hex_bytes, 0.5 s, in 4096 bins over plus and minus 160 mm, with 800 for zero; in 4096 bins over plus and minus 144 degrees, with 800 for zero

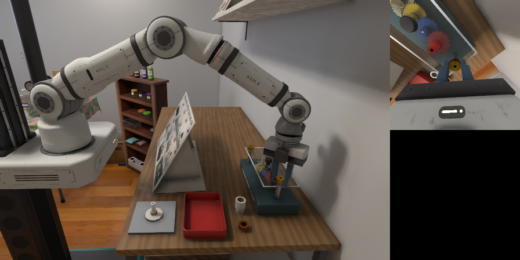R 261 402 579, 0 100 0, 79 0 -62, 26. Base. Camera 1324, 0 39 92, 100 -1 0

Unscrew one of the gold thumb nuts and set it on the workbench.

8027FC7FE803801475FF6800800800
